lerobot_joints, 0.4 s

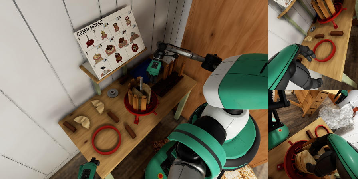R joints 59 37 -48 92 92 -95 -61, 451 -121 333, 2 -10 -99, -31 95 -11, 32, tips 14 23 124, 24 70 125, 7 70 126, -10 40 66, -22 39 59. L joints 72 111 -97 99 144 -50 -90, 302 500 261, 9 -8 -99, -68 72 -12, 58, tips 15 -10 124, 24 -83 125, 6 -83 125, -10 -40 66, -21 -39 60. Torso joints 342. Base. Camera 38 474 1168, 43 -42 -80, -71 -71 -1
{"right_j1.pos": 58.7, "right_j2.pos": 37.4, "right_j3.pos": -48.5, "right_j4.pos": 92.3, "right_j5.pos": 91.9, "right_j6.pos": -95.3, "right_j7.pos": -61.0, "right_grip.pos": 33, "right_thumb_x.pos": 14.5, "right_thumb_y.pos": 23.2, "right_thumb_z.pos": 124.1, "right_index_x.pos": 24.0, "right_index_y.pos": 70.2, "right_index_z.pos": 125.1, "right_middle_x.pos": 6.8, "right_middle_y.pos": 70.0, "right_middle_z.pos": 125.6, "right_ring_x.pos": -9.8, "right_ring_y.pos": 40.5, "right_ring_z.pos": 65.7, "right_little_x.pos": -21.6, "right_little_y.pos": 39.4, "right_little_z.pos": 59.4, "left_j1.pos": 71.9, "left_j2.pos": 111.3, "left_j3.pos": -97.1, "left_j4.pos": 99.2, "left_j5.pos": 144.3, "left_j6.pos": -50.2, "left_j7.pos": -89.5, "left_grip.pos": 60, "left_thumb_x.pos": 14.8, "left_thumb_y.pos": -10.5, "left_thumb_z.pos": 124.3, "left_index_x.pos": 24.0, "left_index_y.pos": -83.4, "left_index_z.pos": 125.5, "left_middle_x.pos": 6.1, "left_middle_y.pos": -82.8, "left_middle_z.pos": 125.0, "left_ring_x.pos": -9.9, "left_ring_y.pos": -40.2, "left_ring_z.pos": 65.9, "left_little_x.pos": -21.1, "left_little_y.pos": -39.4, "left_little_z.pos": 59.5, "t1.pos": 342.2, "forward.pos": 0.0, "left.pos": 0.0, "turn_left.pos": 0.0}

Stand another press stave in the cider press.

{"right_j1.pos": 53.5, "right_j2.pos": 47.3, "right_j3.pos": -42.8, "right_j4.pos": 95.5, "right_j5.pos": 91.7, "right_j6.pos": -89.1, "right_j7.pos": -52.6, "right_grip.pos": 34, "right_thumb_x.pos": 14.6, "right_thumb_y.pos": 22.8, "right_thumb_z.pos": 124.6, "right_index_x.pos": 24.0, "right_index_y.pos": 70.9, "right_index_z.pos": 125.4, "right_middle_x.pos": 6.7, "right_middle_y.pos": 70.1, "right_middle_z.pos": 125.6, "right_ring_x.pos": -9.8, "right_ring_y.pos": 40.4, "right_ring_z.pos": 65.5, "right_little_x.pos": -21.4, "right_little_y.pos": 39.2, "right_little_z.pos": 59.4, "left_j1.pos": 71.9, "left_j2.pos": 111.3, "left_j3.pos": -97.1, "left_j4.pos": 99.2, "left_j5.pos": 144.2, "left_j6.pos": -50.2, "left_j7.pos": -89.5, "left_grip.pos": 60, "left_thumb_x.pos": 14.7, "left_thumb_y.pos": -10.6, "left_thumb_z.pos": 124.3, "left_index_x.pos": 24.0, "left_index_y.pos": -83.3, "left_index_z.pos": 125.5, "left_middle_x.pos": 6.1, "left_middle_y.pos": -82.6, "left_middle_z.pos": 125.0, "left_ring_x.pos": -10.0, "left_ring_y.pos": -39.9, "left_ring_z.pos": 65.5, "left_little_x.pos": -21.2, "left_little_y.pos": -39.3, "left_little_z.pos": 59.3, "t1.pos": 342.3, "forward.pos": 0.0, "left.pos": 0.1, "turn_left.pos": 0.0}
